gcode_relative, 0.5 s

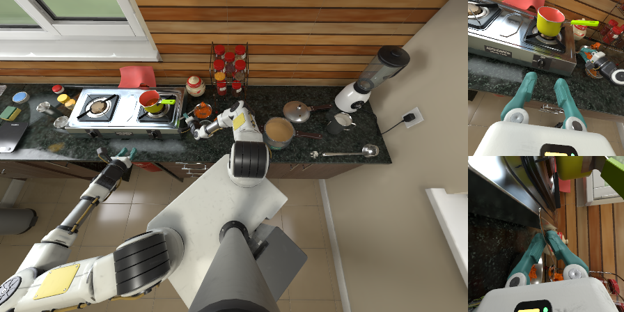R 604 -235 100, 97 -14 -20, 21 6 98, 1. L 533 111 234, 63 -63 -45, -70 -71 0, 29. Camera -17 -39 912, 26 -25 -93, -70 -71 0

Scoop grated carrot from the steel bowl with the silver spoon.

T1 G91 G1 X0.3 Y2.2 Z2.5 A0.0 B-0.4 C0.0 S0.0
